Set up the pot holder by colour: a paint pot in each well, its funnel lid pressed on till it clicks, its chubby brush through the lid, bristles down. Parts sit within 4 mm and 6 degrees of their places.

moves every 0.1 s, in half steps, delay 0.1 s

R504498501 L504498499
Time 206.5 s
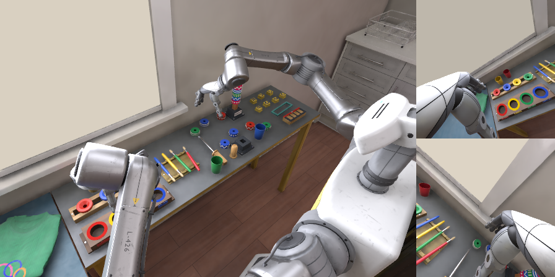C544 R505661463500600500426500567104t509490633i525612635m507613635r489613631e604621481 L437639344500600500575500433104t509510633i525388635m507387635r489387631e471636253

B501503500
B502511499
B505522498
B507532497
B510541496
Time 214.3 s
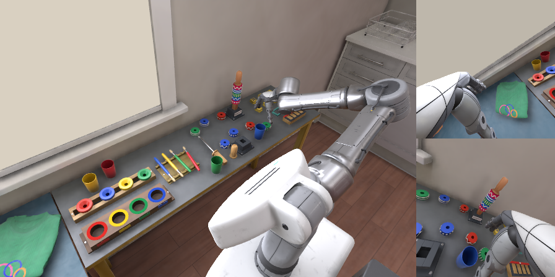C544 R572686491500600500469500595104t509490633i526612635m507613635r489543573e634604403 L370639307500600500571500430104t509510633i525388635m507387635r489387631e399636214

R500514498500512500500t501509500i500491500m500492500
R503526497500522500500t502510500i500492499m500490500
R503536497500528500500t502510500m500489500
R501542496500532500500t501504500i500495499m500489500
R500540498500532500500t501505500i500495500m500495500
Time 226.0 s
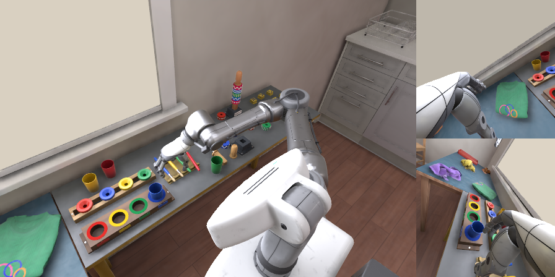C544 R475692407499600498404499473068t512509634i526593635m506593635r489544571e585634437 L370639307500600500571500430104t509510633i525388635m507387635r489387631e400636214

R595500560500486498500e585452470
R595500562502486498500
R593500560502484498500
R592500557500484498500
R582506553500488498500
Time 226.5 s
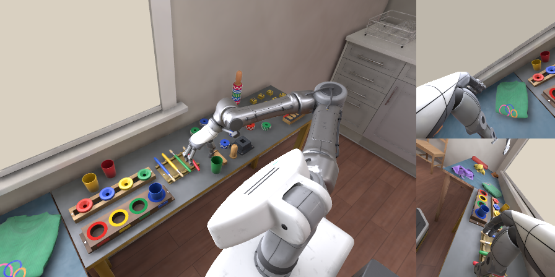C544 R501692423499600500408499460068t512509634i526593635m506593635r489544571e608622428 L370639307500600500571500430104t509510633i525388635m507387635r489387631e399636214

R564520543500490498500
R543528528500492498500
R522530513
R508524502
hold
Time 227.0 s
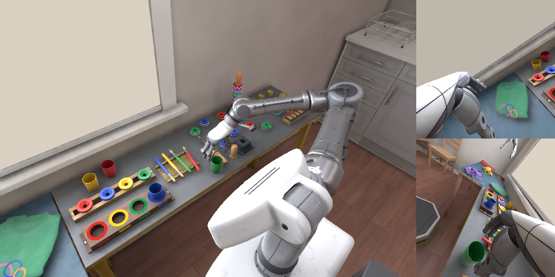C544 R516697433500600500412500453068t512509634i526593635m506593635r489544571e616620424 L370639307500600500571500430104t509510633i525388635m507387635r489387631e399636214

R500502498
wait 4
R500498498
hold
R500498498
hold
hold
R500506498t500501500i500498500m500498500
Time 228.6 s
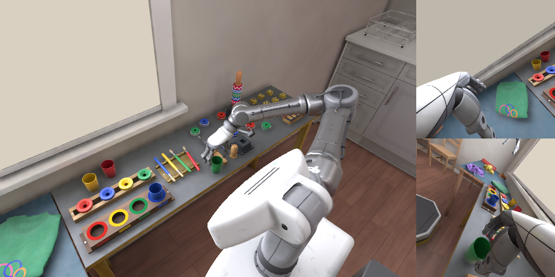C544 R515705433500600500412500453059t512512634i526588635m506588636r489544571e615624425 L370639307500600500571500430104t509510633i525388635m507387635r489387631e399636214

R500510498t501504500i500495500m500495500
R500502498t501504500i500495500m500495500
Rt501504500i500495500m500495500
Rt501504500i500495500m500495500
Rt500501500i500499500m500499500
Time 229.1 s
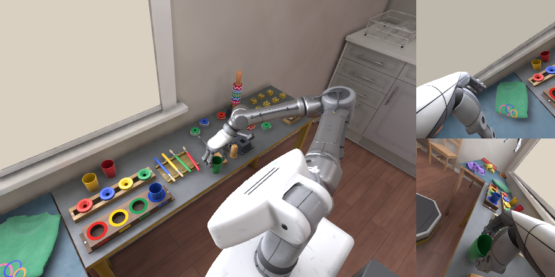C544 R515708433500600500412500453046t513518634i526580636m506581636r489544571e614625426 L370639307500600500571500430104t509510633i525388635m507387635r489387631e399636214

Rt500505499i499498499m500498499r500500499
R502496500t501510498i499497499m500496498r500500497
R502486500t501513498i499495499m500495498
R500470498t501512498r500500497
R500444498t500511499i499494499m500494499r500500497
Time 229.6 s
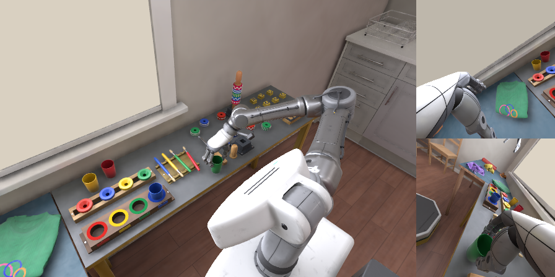C544 R515707433500600500412500453044t513519634i526579635m506580635r489544569e615624425 L370639307500600500571500430104t509510633i525388635m507387635r489387631e399636214

R500422498t500511499r500500497e504466491
R497410495t500511499r500500497
R490408490500502500500t500512498r500501497
R470428477498504500500t500512498r500501497
R449454464498506500500t500512498r500501497
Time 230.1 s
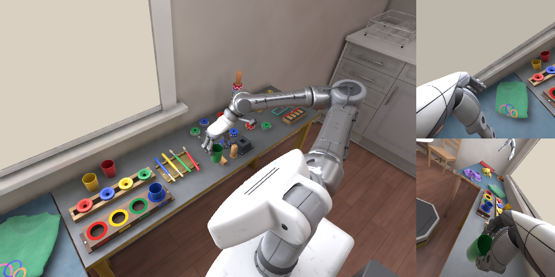C544 R514687432500600501412500453043t513519634i526579635m506579635r489544564e617616422 L370639307500600500571500430104t509510633i525388635m507387635r489387631e399636214

R429478451500508500500t500511498
R419492443500510502500t500511498r500501498
R416498438500512502500t500511498
R414500438500512502500t500511498r500501499e420526537
R414500438500510502500t500511498i500494499e416522535
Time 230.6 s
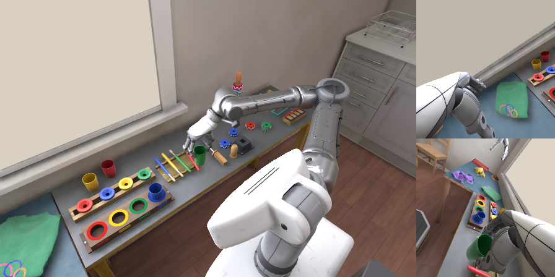C544 R495680419501600500408501461043t513519634i525579635m506579635r489546561e604620430 L370639307500600500571500430104t509510633i525388635m507387635r489387631e399636214

R414500438500510502500t500511498
R414500438502512502500t500511498
R414500438502512502500t500511499
R414500438500510502500t500511499
R414500438500510502500t500511499
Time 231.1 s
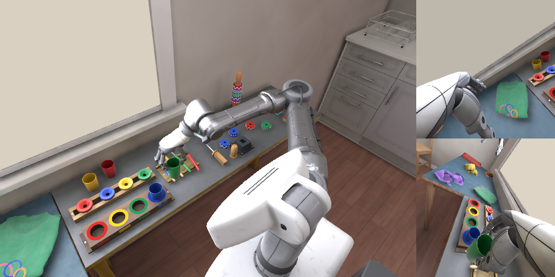C544 R471680402501600500404501471043t513519634i526578635m506579635r489546560e578627438 L370639307500600500571500430104t509510633i525388635m507387635r489387631e399636214

R415500440500512502500t500512498
R415504440500512502500t500512498
R422518444502510502500t500512498e396526487
R435534453502508502500t500511498
R456554468500506502500t500511498
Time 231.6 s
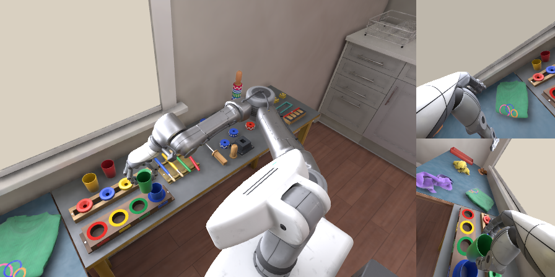C544 R447682386501600500402501481043t513519634i526578635m506579635r489546560e548634437 L370639307500600500571500430104t509510633i525388635m507387635r489387631e400636214

R476568480500504502500t500511498
R492556492t500512498
R500536498t500512498
R502518500t500511498
Rt500511498
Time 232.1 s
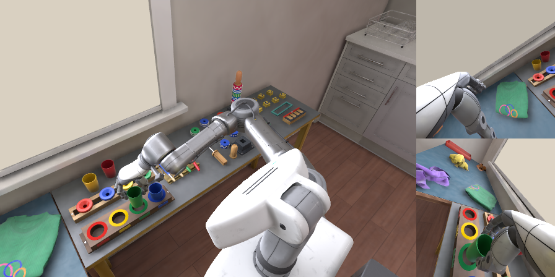C544 R440696381500600500401500484043t513519634i526578635m506579635r489546560e539646435 L370639307500600500571500430104t509510633i525388635m507387635r489387631e400636214

Rt500511498
Rt500512499
Rt499512499
Rt499512499
R504498501t499512498
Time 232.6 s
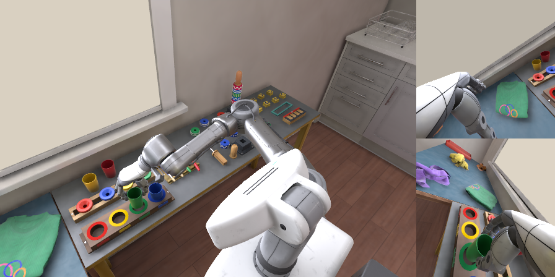C544 R440696381500600500401500484043t513519634i526578635m506579635r489546560e539646435 L370639307500600500571500430104t509510633i525388635m507387635r489387631e400636214

R506498501t499512498
Rt499512498
Rt499511498
Rt499511498
Rt499512498
R502502498t499512498
R502510498502500500500t499512498
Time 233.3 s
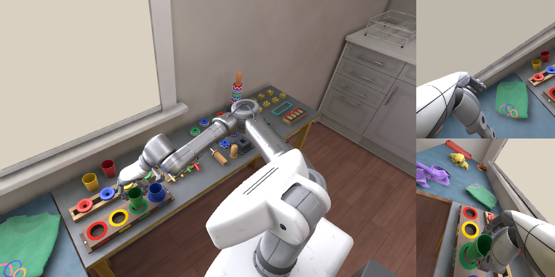C544 R440696381500600500401500484043t513519634i526578635m506579635r489546560e540646435 L370639307500600500571500430104t509510633i525388635m507387635r489387631e400636214

R502518498t499512498
R502522498t499511498
R504524501t499511498
R504526501t499512498
R504524499t499512498
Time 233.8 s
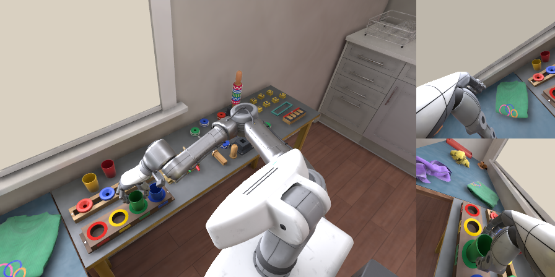C544 R440702381500600501401500484043t513519634i526578635m506579635r489546560e540650434 L370639307500600500571500430104t509510633i525388635m507387635r489387631e400636214

R502520500t499512498
R502512500t499512498
Rt499511498
Rt499511498
Rt499511498
Rt499512498
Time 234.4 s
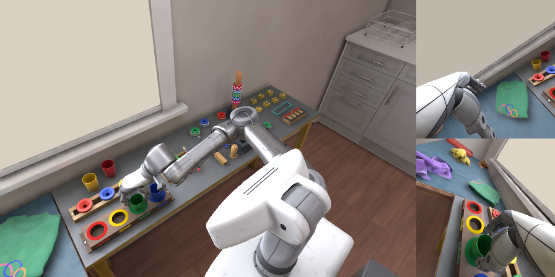C544 R440706381500600501401500484044t513519634i526578635m506579635r489546560e540654434 L370639307500600500571500430104t509510633i525388635m507387635r489387631e400636214

Rt500506499i499497499m500497499
Rt500500501i500499500m500499500
Rt500499500i500501500m500501500
Rm500501500
Rt500500499i500502500m500501500
Rt500499500m500502500
Rt499495500i500505500m500505500r500500501
Rt499493500i500510500m500509500r500498505
Rt499492500i500511500m500510500r500499506
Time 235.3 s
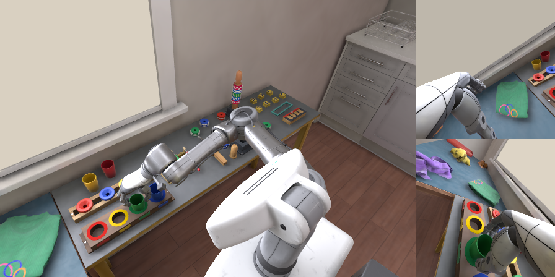C544 R440706381500600501401500484050t513516634i526582635m506583636r489546560e540654434 L370639307500600500571500430104t509510633i525388635m507387635r489387631e400636214

Rt499495500r500499506
Rt500498500i499503500r500499506
hold
Rr500499503
hold
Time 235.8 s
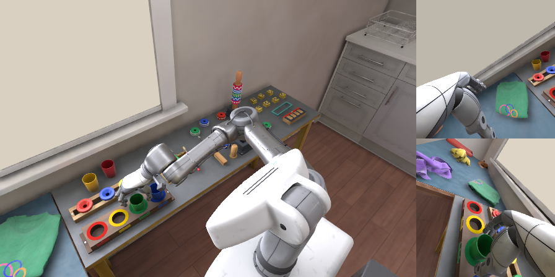C544 R440706381500600501401500484068t512508634i526592635m506592636r489544570e540654434 L370639307500600500571500430104t509510633i525388635m507387635r489387631e400636214

R502492500
R502480500
R502462500
R502440498
R499438504504498501500
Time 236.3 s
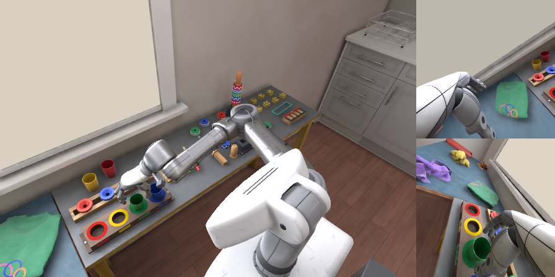C544 R440701381500600501401500484068t512508634i525592635m506592636r489543571e540651434 L370639307500600500571500430104t509510633i525388635m507387635r489387631e400636214

R489452512506496501500e489456502
R474472525512492503500
R460490540519488506500
R447498552524484510500
R440498558528482510500
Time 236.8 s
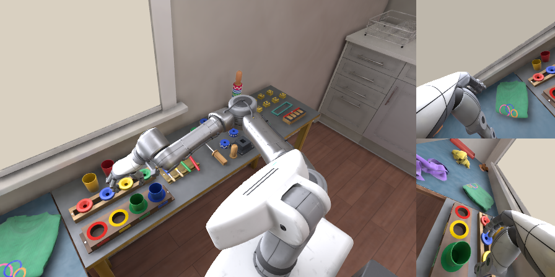C544 R432692389496599512403499477068t512508634i525592635m506592636r489543571e536641434 L370639307500600500571500430104t509510633i525388635m507387635r489387631e399636214

R439498562528482510500
R439500562528480510500
R438502564530480513500e468498487
R438508564528482512500e468500487 Le497502503
R445518561523486509500
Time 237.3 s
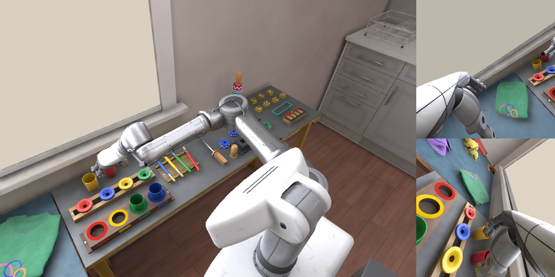C544 R414692407483592536409499459068t512508634i525592635m506592636r489543571e528639431 L370639307500600500571500430104t509510633i525388635m507387635r489387631e400635214

R455534555515490505500
R470534544509494506500
R484530527
R495516515502500502500
hold
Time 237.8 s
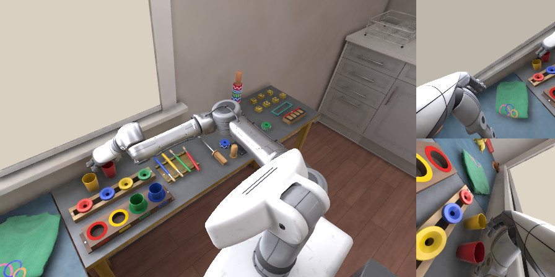C544 R404700419477587544412500453068t512508634i525592635m506592636r489543571e523643428 L370639307500600500571500430104t509510633i525388635m507387635r489387631e400636214

R502500500
hold
hold
R502506502t501505500i500496500m500496499
R498514508t501506500i500495500m500495499
R495524513t501506500i500495500m500495500
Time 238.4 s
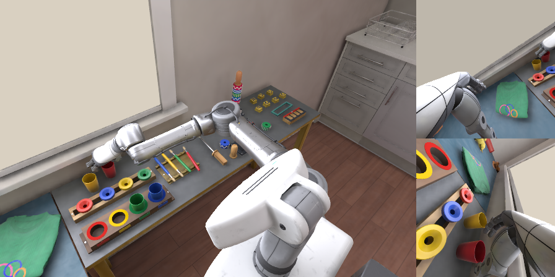C544 R403701420476587544412500453066t512509634i525592635m506592635r489543571e522645428 L370639307500600500571500430104t509510633i525388635m507387635r489387631e400636214

R495530515t501505500i500495500m500496500
R497526514t501504500i500495500m500496500
R498518510t501504500i500495500m500495500
R499508504i500495500
Rt501503500i500495500m500496500
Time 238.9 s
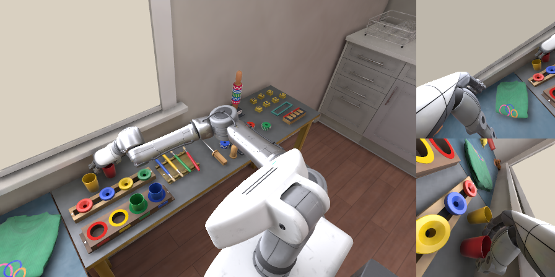C544 R401708423476587544412500453050t513518634i525583635m506584635r489543571e521649427 L370639307500600500571500430104t509510633i525388635m507387635r489387631e400636214

Rt500499500i500495500m500496500
R504498501i501500500m501500500
Rt500505500i500499500m500499500r500500499
Rt501511499i500498499m500498499r500500497
R502496498t501512499i499495499m500495499
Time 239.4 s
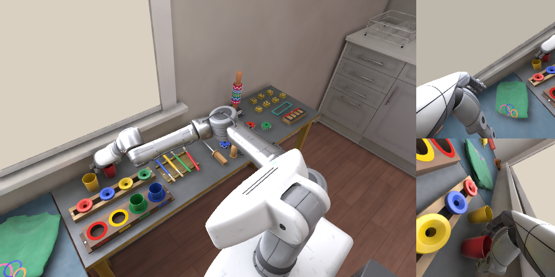C544 R401708423476587544412500453047t513517634i526579635m507581635r489543571e521649426 L370639307500600500571500430104t509510633i525388635m507387635r489387631e400635214

R506486493t500510499r500500497
R509472488t500510499i499493499m500493499r500500497
R515448479t500511498r500500497
R522426468t500511498r500500497
R525412463t500512498r500501497e506442510
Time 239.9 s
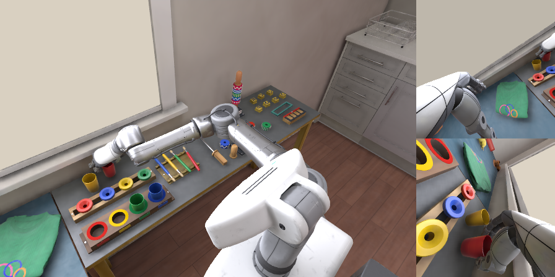C544 R403702421476587544412500453044t513519634i526578635m507580635r489543566e522646428 L370639307500600500571500430104t509510633i525388635m507387635r489387631e400636214

R525408454500498500500t500512498r500501497
R520424437500496498500t500512498r500501497
R517444416500494498500t500512498r500501498
R512470402500492500500t500511498
R507490395498490500500t500511498r500502499
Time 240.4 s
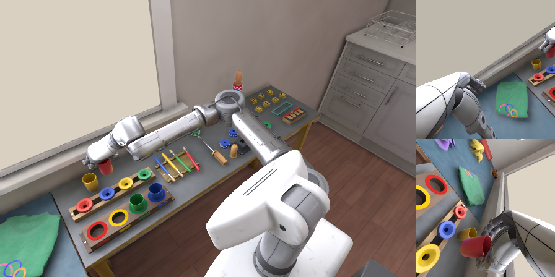C544 R408682405475586544413500450044t513519634i526578635m507580635r489545561e523633429 L370639307500600500571500430104t509510633i525388635m507387635r489387631e399636214

R506498393498490500500t500511498
R508498393500490500500t500512498i500495499
R508500393500488500500t500512499
R508502393500488500500t500512499e453504471
R506514401500490500500t500512498e452510469
